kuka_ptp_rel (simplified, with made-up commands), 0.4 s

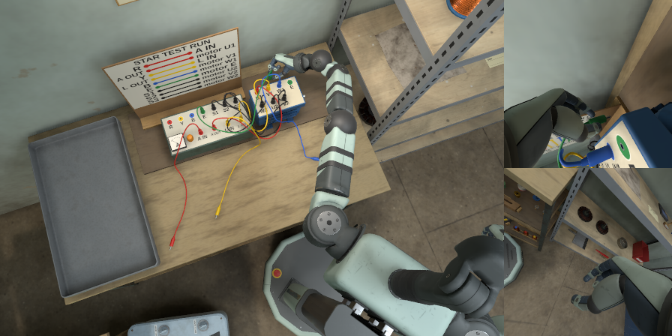R joints 118 65 54 127 58 5 -62, 383 -257 971, -28 -17 -94, 81 49 -33, 17, tips 13 18 104, 13 60 105, 5 36 63, -8 34 56. L joints 87 22 -19 29 55 -44 -7, 458 637 979, -63 25 -73, -31 -95 -6, 5, tips 12 -26 104, 14 -51 105, 6 -37 56, -9 -34 50. Torso joints 812. Base. Camera -114 304 2268, 19 14 -97, 59 -81 0

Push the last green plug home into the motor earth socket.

R: GRIP(17.5)
L: PTP_REL {A1 1.00, A2 0.27, A3 1.35, A4 1.58, A5 0.70, A6 1.90, A7 -0.46}
L: GRIP(7.9)
L: SET_thumb({thumb_x 0.9, thumb_y 0.8, thumb_z 0.0})
L: SET_index({index_x -1.0, index_y -1.5, index_z -0.1})
L: SET_middle({middle_x 0.0, middle_y -0.1, middle_z 3.5})
L: SET_ring({ring_x 0.0, ring_y 0.0, ring_z 4.3})
